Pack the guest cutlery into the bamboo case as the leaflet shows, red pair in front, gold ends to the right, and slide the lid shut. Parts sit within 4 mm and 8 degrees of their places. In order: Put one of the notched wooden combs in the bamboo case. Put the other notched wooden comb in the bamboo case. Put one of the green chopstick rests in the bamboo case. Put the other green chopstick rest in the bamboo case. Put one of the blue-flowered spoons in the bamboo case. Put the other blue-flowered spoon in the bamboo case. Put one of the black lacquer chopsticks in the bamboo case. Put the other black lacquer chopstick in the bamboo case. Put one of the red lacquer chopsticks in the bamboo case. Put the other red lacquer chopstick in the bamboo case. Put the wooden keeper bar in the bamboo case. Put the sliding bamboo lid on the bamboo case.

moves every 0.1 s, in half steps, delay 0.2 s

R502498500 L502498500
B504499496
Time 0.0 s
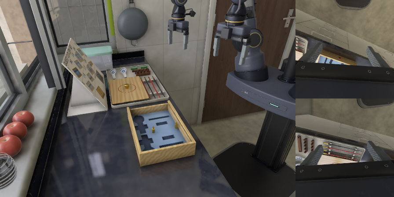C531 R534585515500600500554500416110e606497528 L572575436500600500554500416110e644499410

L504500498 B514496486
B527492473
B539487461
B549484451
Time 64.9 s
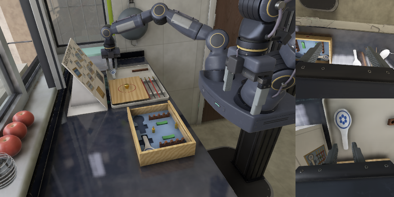C531 R437627545500600500597500522034e513547543 L555575361500600500523500403110e629500382

hold
R502506499
R504518499500498500500
R504534501
R504542501
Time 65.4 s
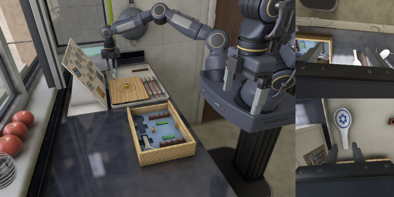C531 R437628544500600500597500522034e513547543 L555575361500600500523500403110e629500382

R502538499
R502528499
R502520499
R502512501500500500466
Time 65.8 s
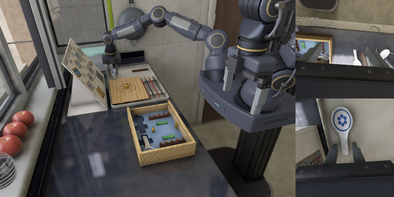C531 R438636544500600500597500523034e512551544 L555575361500600500523500403110e629500382

R502506501
R502502499
hold
hold
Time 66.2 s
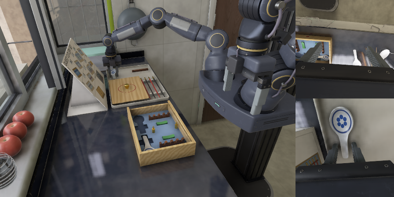C531 R438639545500600500597500523034e511553544 L555575361500600500523500403110e629500382

hold
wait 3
R502484499
R502468499
R503444497
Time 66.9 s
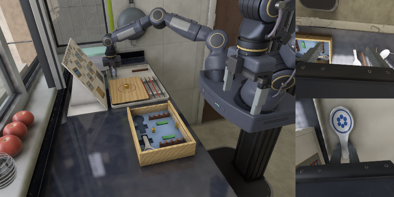C531 R438639545500600500597500523017e511552544 L555575361500600500523500403110e629500382

R504426493
R514424467
R525438436
R534458408e521448484
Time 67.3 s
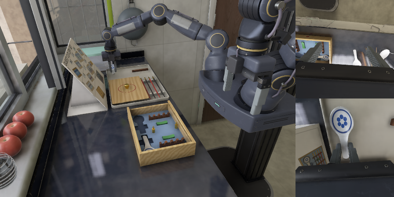C531 R438628544500600500597500523017e513547543 L555575361500600500523500403110e629500382

R542474390
R544486383
R546494376
R547498378
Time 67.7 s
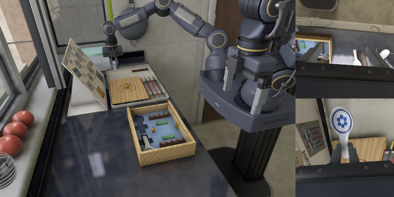C531 R445618525500600500597500523017e518535539 L555575361500600500523500403110e629500382

R545498379
R545498381
R545498379
R545498379
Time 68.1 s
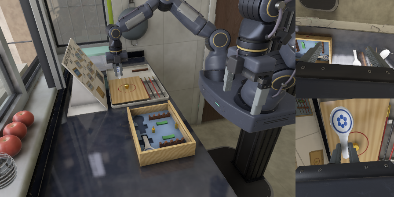C531 R454618498500600500597500523017e519528530 L555575361500600500523500403110e629500382

R545498379
R547500378
R545500381
R544498383
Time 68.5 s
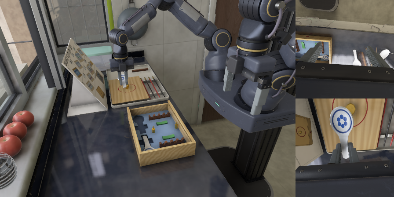C531 R464618472500600500597500523017e518525517 L555575361500600500523500403110e629500382

R545498379e494514429
R543500381
R545502381
R541504394
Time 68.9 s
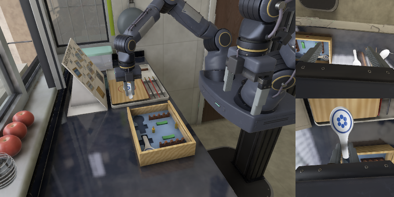C531 R474618445500600501597500523017e517527502 L555575361500600500523500403110e629500382

R537510404498502501500
R528516426
R521520447
R513518470
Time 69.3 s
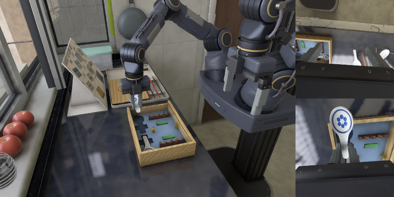C531 R483619421500600501597499522017e517532484 L555575361500600500523500403110e629500382

R505514488
R502508499
hold
hold
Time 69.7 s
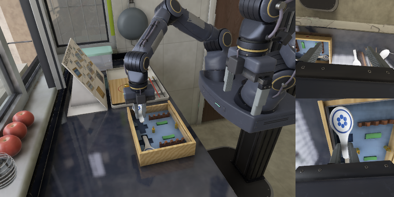C531 R485624412500600500598500522017e518535478 L555575361500600500523500403110e629500382

R502498501
hold
hold
R501498504
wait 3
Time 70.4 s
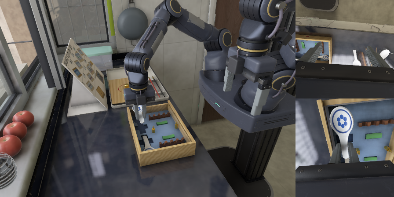C531 R486624412500600500598500522017e518536477 L555575361500600500523500403110e629500382

R501510504
R501524504
R502540501
R502544501
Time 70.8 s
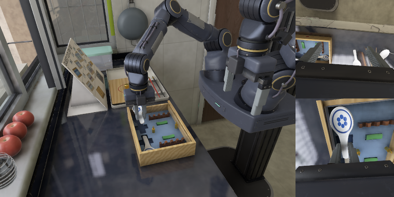C531 R485626413500600500598500522017e518536478 L555575361500600500523500403110e629500382

R501538504
R501526504
R501518502
R501514502500500500510
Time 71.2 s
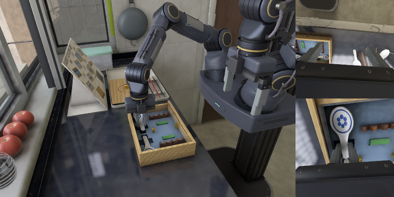C531 R486635413500600500597500522017e516540476 L555575361500600500523500403110e629500382

R501508502500500500505
R501502502
hold
R502500501
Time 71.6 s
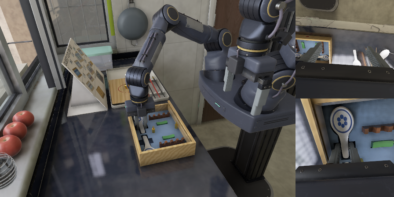C531 R485638413500600500597500522027e515542475 L555575361500600500523500403110e629500382

hold
hold
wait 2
R501486502
R501470504
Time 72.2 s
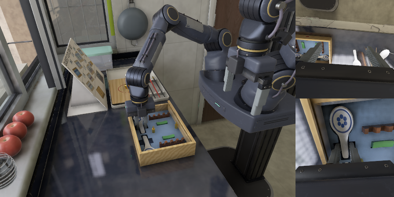C531 R486638413500600500597500522022e515542475 L555575361500600500523500403110e629500382

R501448504
R503432512
R509432535
R513442565500500500492
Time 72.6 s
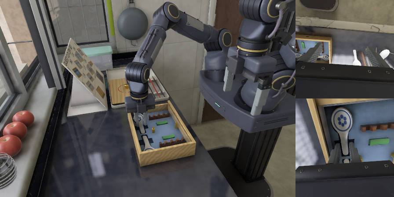C531 R485630413500600500598500522022e517536478 L555575361500600500523500403110e629500382

R517458595e510446584
R522474614
R524486622
R523494620
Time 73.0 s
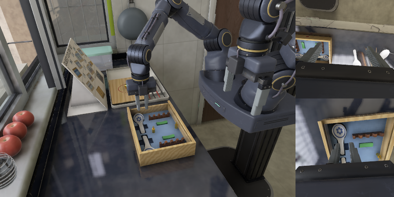C531 R488619426500600500598500522022e519527489 L555575361500600500523500403110e629500382

R524500622
R524500624
R523498620
R523498620
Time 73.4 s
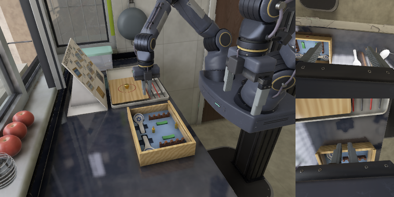C531 R493618452500600500598500522014e525517510 L555575361500600500523500403110e629500382

R522500623
R522500623
R523502618
R525504618
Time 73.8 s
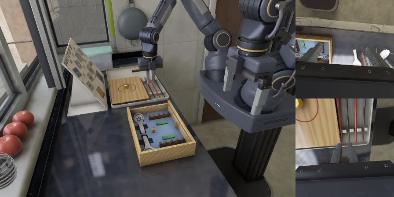C531 R497618479500600500598500522014e536510527 L555575361500600500523500403110e629500382

R521512606
R517520589
R513528565
R509530543
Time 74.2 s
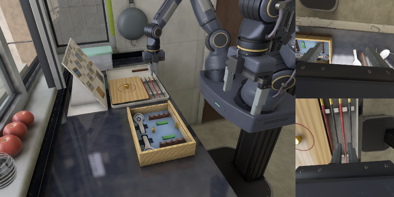C531 R502619504500600499598500522014e548507538 L555575361500600500523500403110e629500382

R507528525
R503520510
hold
hold
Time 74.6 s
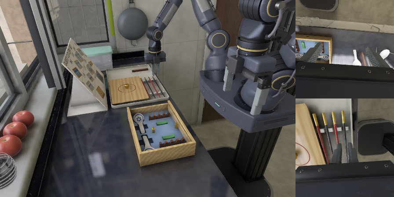C531 R504626515500600500598500522014e547508541 L555575361500600500523500403110e629500382

hold
R504506493
R506514484
R508524475
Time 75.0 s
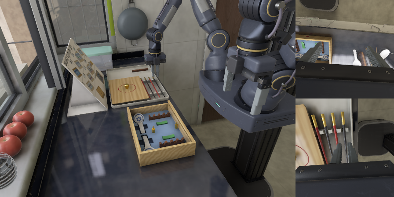C531 R504627515500600500598500522014e547508541 L555575361500600500523500403110e629500382

R509530473
R507532480
R504528491
R502522499
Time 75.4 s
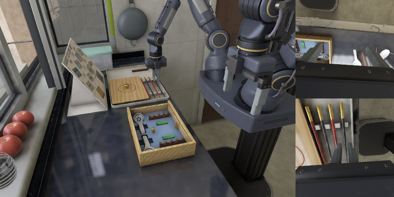C531 R505632510500600500598500522014e542510539 L555575361500600500523500403110e629500382

R502514501500498500486
R502506501
hold
R502500499
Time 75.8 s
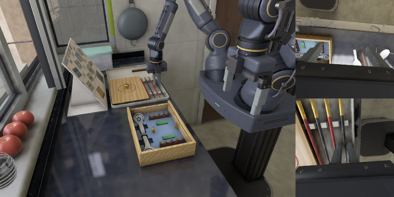C531 R505637509501600500597499523014e537513537 L555575361500600500523500403110e629500382

hold
hold
hold
hold
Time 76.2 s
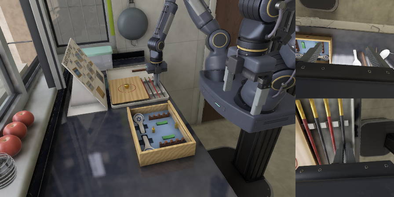C531 R505638509501600500597499523005e537513537 L555575361500600500523500403110e629500382

hold
hold
R502500499
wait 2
R502488499
R502470499
R503446497
R501430489
R500432461
